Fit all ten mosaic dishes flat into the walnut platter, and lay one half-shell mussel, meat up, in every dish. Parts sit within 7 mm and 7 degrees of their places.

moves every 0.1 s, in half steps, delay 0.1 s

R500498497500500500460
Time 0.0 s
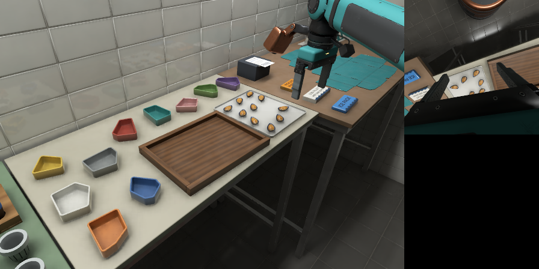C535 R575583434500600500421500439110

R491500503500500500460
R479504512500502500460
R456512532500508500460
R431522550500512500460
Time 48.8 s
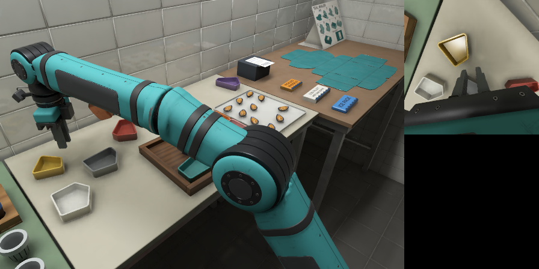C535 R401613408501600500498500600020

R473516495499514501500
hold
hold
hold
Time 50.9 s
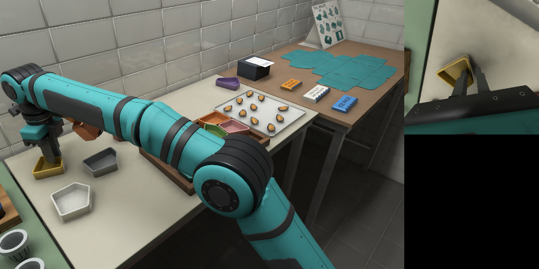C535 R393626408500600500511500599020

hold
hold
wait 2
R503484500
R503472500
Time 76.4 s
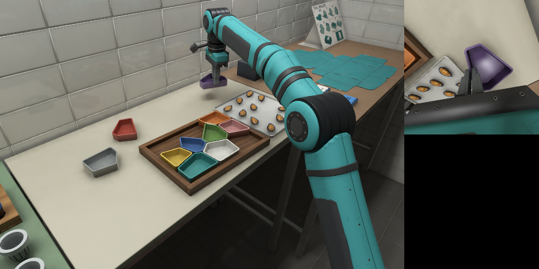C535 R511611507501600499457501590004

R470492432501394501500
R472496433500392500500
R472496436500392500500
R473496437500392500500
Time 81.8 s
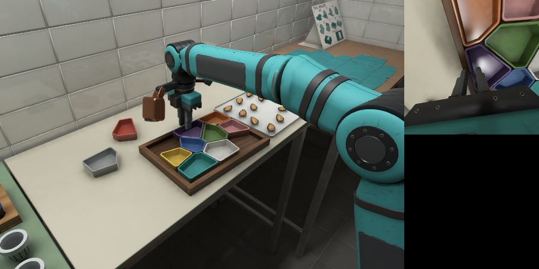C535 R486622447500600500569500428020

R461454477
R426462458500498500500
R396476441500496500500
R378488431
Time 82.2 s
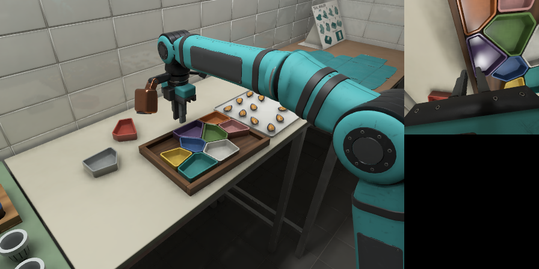C535 R481614444500600500569500428020

R373496425500496500500
R370498425500494500500
R370498425501494501500
R371498427500494503500
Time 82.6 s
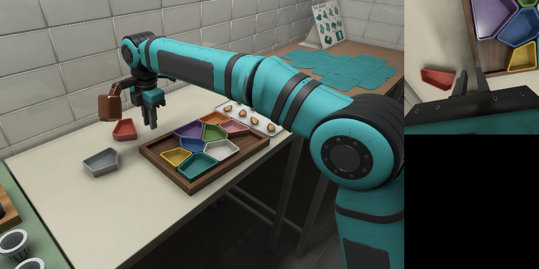C535 R457612431501600500571500430020

R374498427500494503500
R378504431
R388510436499496501500
R417518452
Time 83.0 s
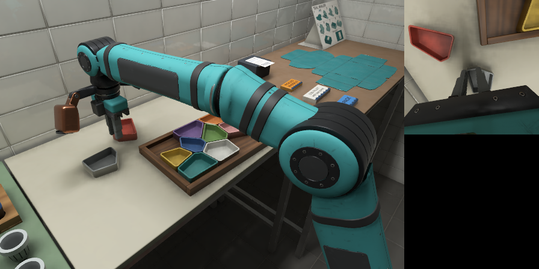C535 R437613419500600501573500432020

R448522469
R478516485
hold
hold
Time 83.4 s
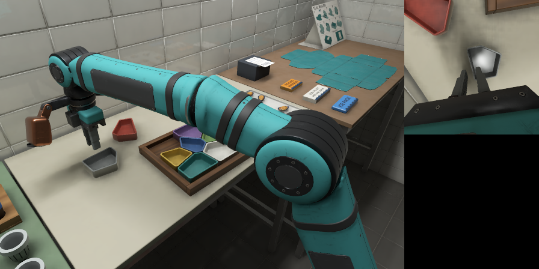C535 R423617411500600500574500433020

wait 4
R504496501
hold
hold
hold
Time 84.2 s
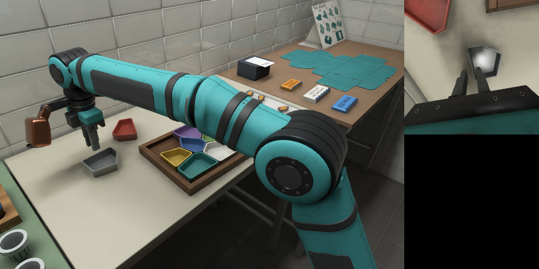C535 R422617411500600500574500433020

R503508500
R504522501
R504534501
R504538501
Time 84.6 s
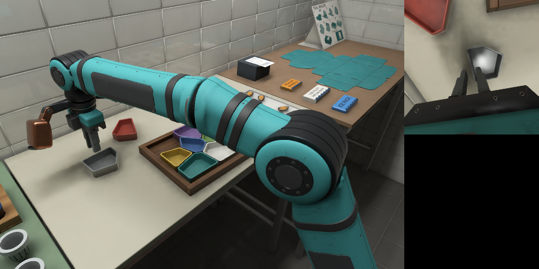C535 R423619411500600500574500433020

R503532500
R503524500
R503514500
R504506499
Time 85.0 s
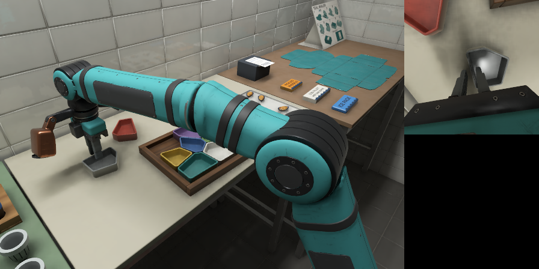C535 R423625412500600500574500433020

hold
hold
hold
R503498500500500500480
hold
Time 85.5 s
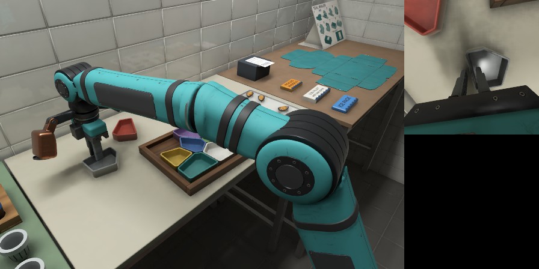C535 R423626411500600500574500433020

hold
hold
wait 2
R503484500
R503472500
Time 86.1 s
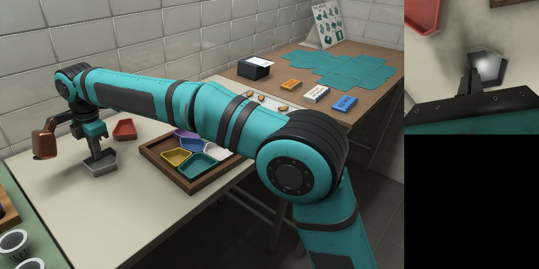C535 R423626411500600500574500433004

R501458499
R506448500
R520436506
R542430515500502500500
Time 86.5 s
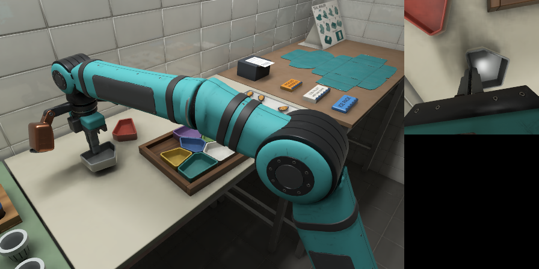C535 R423621411500600500574500433004

R579438530500504500500
R611458543500506500500
R632478554500508500500
R639490555500508500500
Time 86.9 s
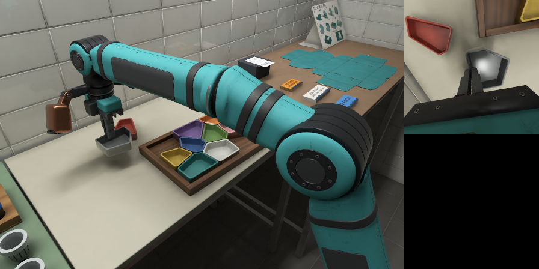C535 R437610417499600500573500431004

R633500552501508499500
R624506548501506499500
R594514537
R565518524
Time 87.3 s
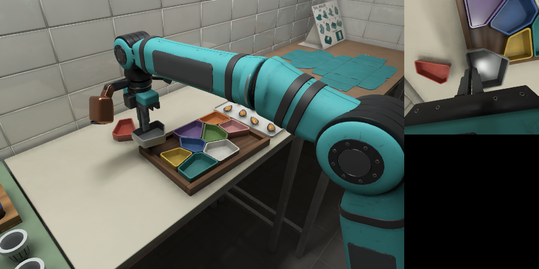C535 R460611427499600500570501428004

R532514511499502499500
hold
hold
hold
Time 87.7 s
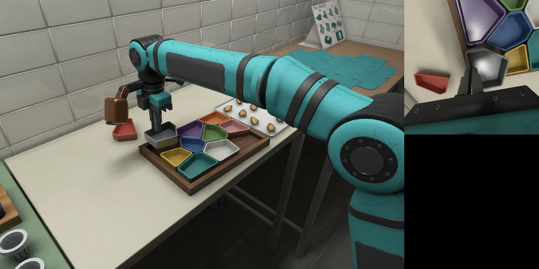C535 R465613429500600500569500427004

hold
hold
hold
R500496497
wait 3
R503506500
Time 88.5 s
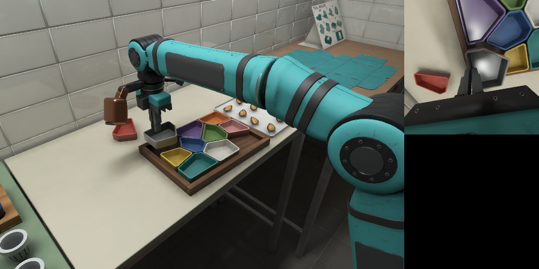C535 R465613429500600500569500427004

R506516500
R508526500
R511530497
R510530499
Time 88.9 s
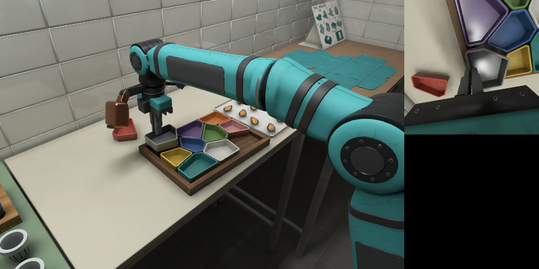C535 R466617429500600500569500427004

R506528497
R504524499
R501518499
hold
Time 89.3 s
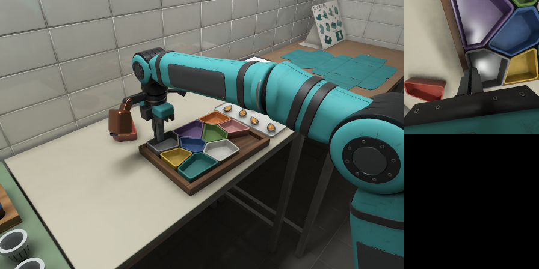C535 R467622429500600500569500427004

R501502499
hold
hold
R501500499500502500515
hold
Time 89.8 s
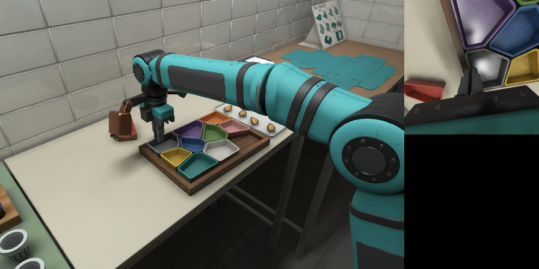C535 R466623429500600500569500427004

hold
hold
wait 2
R503488500
R503478500
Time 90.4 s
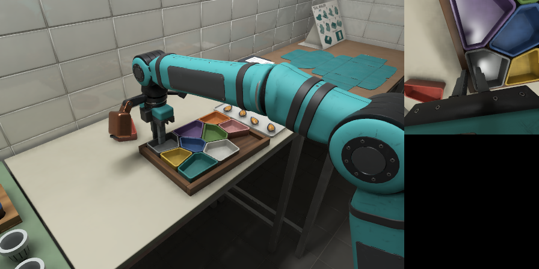C535 R466623429500600500568500427019

R503468500
R500462500501496501500
R488456511500480500500
R473454524500460500500
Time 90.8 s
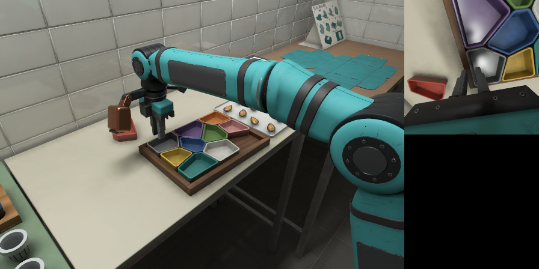C535 R466618429499600500569500428019

R452464543500434500500
R438476554500412500500
R431490561500400500500
R431498561500396500500
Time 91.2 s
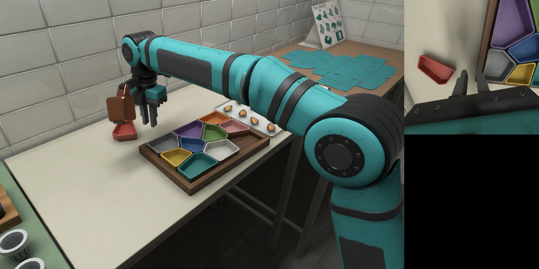C535 R458613437500600500593500462019

R431504561500398500500
R434508558501406501500
R447518546501428501500
R465522530503452500500
